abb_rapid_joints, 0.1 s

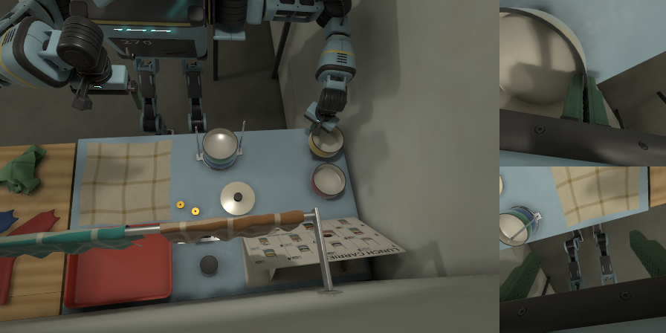R joints 131 17 -67 96 -72 115 -95, 429 -55 398, 0 0 -100, 0 -100 0, 110. L joints 131 100 -120 108 83 -76 -31, 333 566 66, -1 0 -100, -65 -76 1, 3. Torso joints 404. Base. Camera 872 187 1106, -35 11 -93, 6 99 10
T_ROB_R: MoveAbsJ [131.1,17.5,-66.6,95.7,-72.1,115.2,-94.9], vmax, fine, tool0;
T_ROB_R: g_MoveTo 110.0;
T_ROB_L: MoveAbsJ [131.1,100.0,-119.6,107.7,83.0,-76.3,-31.4], vmax, fine, tool0;
T_ROB_L: g_MoveTo 3.5;
Set_torso [403.5];
Set_base [0.0,0.0,0.0];

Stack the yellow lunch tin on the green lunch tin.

T_ROB_L: MoveAbsJ [132.0,101.1,-114.1,111.9,84.1,-82.9,-31.2], vmax, fine, tool0;
T_ROB_L: g_MoveTo 0.0;
